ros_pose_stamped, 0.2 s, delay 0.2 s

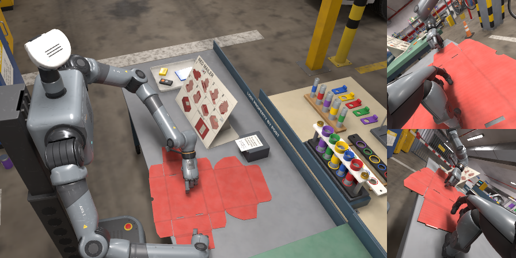R 465 -351 11, 11 31 -94, 29 90 33, 30, tips 17 15 108, 27 78 109, 6 44 75, -13 41 66. L 477 -46 11, -6 0 -100, -7 100 0, 39, tips 17 -8 115, 27 -84 117, 6 -44 75, -13 -40 67. Base. Camera 327 -996 1353, 13 69 -71, 98 -19 0
right_pose: {position: {x: 0.4649, y: -0.3509, z: 0.0105}, orientation: {x: 0.155, y: 0.974, z: 0.165, w: 0.029}}
right_gripper: {position: 0.0296}
right_thumb: {thumb_x: 0.0168, thumb_y: 0.0148, thumb_z: 0.1078}
right_index: {index_x: 0.0268, index_y: 0.0780, index_z: 0.1093}
right_middle: {middle_x: 0.0056, middle_y: 0.0438, middle_z: 0.0751}
right_ring: {ring_x: -0.0132, ring_y: 0.0407, ring_z: 0.0662}
left_pose: {position: {x: 0.4775, y: -0.0457, z: 0.0110}, orientation: {x: 0.033, y: -0.999, z: 0.000, w: 0.029}}
left_gripper: {position: 0.0390}
left_thumb: {thumb_x: 0.0172, thumb_y: -0.0083, thumb_z: 0.1155}
left_index: {index_x: 0.0271, index_y: -0.0836, index_z: 0.1171}
left_middle: {middle_x: 0.0056, middle_y: -0.0439, middle_z: 0.0749}
left_ring: {ring_x: -0.0131, ring_y: -0.0401, ring_z: 0.0667}
base: {forward: 0.0000, left: 0.0000, turn_left: 0.000}

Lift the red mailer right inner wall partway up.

right_pose: {position: {x: 0.4664, y: -0.3387, z: 0.0083}, orientation: {x: 0.156, y: 0.973, z: 0.168, w: 0.027}}
right_gripper: {position: 0.0303}
right_thumb: {thumb_x: 0.0175, thumb_y: 0.0140, thumb_z: 0.1085}
right_index: {index_x: 0.0262, index_y: 0.0773, index_z: 0.1091}
right_middle: {middle_x: 0.0056, middle_y: 0.0438, middle_z: 0.0752}
right_ring: {ring_x: -0.0132, ring_y: 0.0406, ring_z: 0.0663}
left_pose: {position: {x: 0.4773, y: -0.0445, z: -0.0010}, orientation: {x: 0.033, y: -0.999, z: 0.002, w: 0.032}}
left_gripper: {position: 0.0388}
left_thumb: {thumb_x: 0.0162, thumb_y: -0.0083, thumb_z: 0.1161}
left_index: {index_x: 0.0272, index_y: -0.0841, index_z: 0.1175}
left_middle: {middle_x: 0.0056, middle_y: -0.0439, middle_z: 0.0750}
left_ring: {ring_x: -0.0131, ring_y: -0.0409, ring_z: 0.0662}
